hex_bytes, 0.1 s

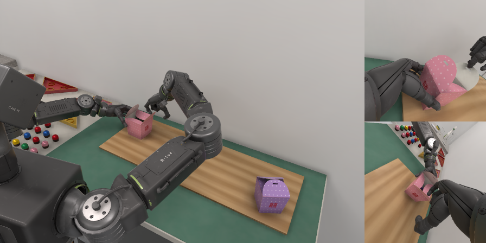R -67 603 927, 11 99 9, -84 5 54, 37, tips 13 5 95, 12 74 96, 5 37 62, -9 33 56, -18 33 50. L -178 672 998, 78 42 -46, -50 0 -86, 77, tips 12 7 104, 18 -82 105, 3 -82 105, -10 -78 102, -24 -78 90. Base. Camera 734, 3 56 83, 100 -5 0

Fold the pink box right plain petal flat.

8008008008008008008A080080080080080080080080080080080080080080080080080080080080080037B800800800800800800800800800800800800800800800800800800
